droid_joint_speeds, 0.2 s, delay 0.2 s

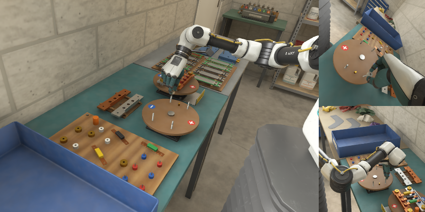R joints 7 66 100 97 -79 -55, 404 -416 109, 0 0 -100, 43 90 0, 5, tips 15 33 124, 16 62 126, 7 43 67, -10 42 60, -21 41 54. Torso joints 396. Base. Camera 401 437 598, 5 -83 -56, -98 -14 12

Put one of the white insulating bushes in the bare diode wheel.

[0.04, -0.12, -0.03, -0.12, -0.06, 0.00, 1.00, 0.000, 0.000, 0.000, 0.000, 0.000, 0.000, 0.000, 0.000, 0.000, 0.000, 0.000, 0.000, 0.000, 0.000, 0.000, 0.000, 0.000, 0.000, 0.00]
